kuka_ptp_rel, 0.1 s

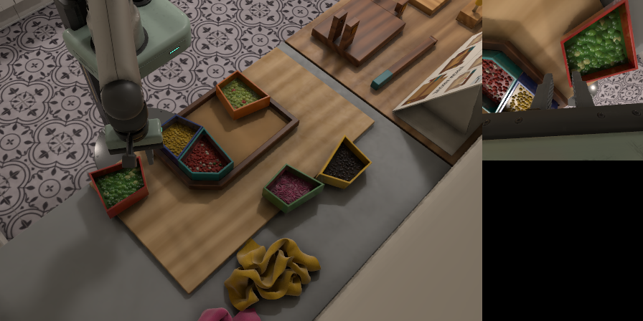R joints 15 20 -17 110 7 51 -1, 448 -221 965, 0 0 -100, -56 -83 0, 26. Torso joints 493. Base. Camera 943 -435 1845, -34 37 -87, 70 72 3

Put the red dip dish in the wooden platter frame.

PTP_REL {A1 0.49, A2 0.61, A3 0.28, A4 -0.30, A5 0.08, A6 -0.51, A7 -1.75}
